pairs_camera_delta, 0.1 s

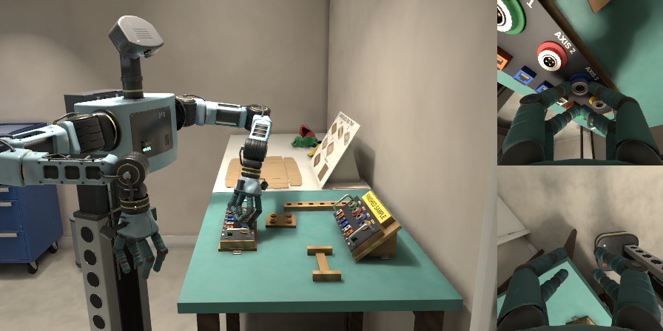R -235 222 933, 3 97 26, -85 -11 52, 38, tips 18 -27 131, 19 27 131, -19 26 131, -19 -26 131. L -19 168 1321, -18 98 2, 75 15 -64, 19, tips 19 17 130, 19 -18 131, -19 -6 127, -19 6 127. Base. Camera 561, -3 -97 -26

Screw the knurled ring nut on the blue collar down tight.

R: position x=+0 y=+0 z=+0 grip=+1 index index_x=+0 index_y=+1 index_z=+0 middle middle_x=+0 middle_y=+0 middle_z=+0 ring ring_x=+0 ring_y=+0 ring_z=+0 | L: position x=-5 y=-3 z=+8 rotation rx=+1.0 ry=+35.6 rz=+10.1 grip=-15 thumb thumb_x=+0 thumb_y=-11 thumb_z=-4 index index_x=+0 index_y=+18 index_z=-7 middle middle_x=+0 middle_y=+4 middle_z=-2 ring ring_x=+0 ring_y=-5 ring_z=-2 | base forward=+0 left=+0 turn_left=+0.0
